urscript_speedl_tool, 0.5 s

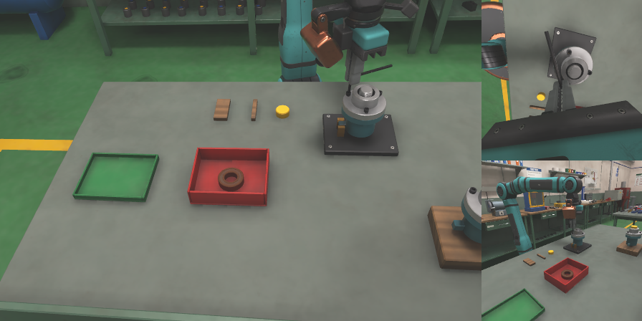R 184 517 699, -1 100 0, 34 0 -94, 4. Camera 662, -5 73 68, 100 7 0

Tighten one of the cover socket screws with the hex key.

speedl(in_tool([-0.003, -0.006, 0.002, -0.01, 0.01, -2.01]), a=5)
rq_move(254)
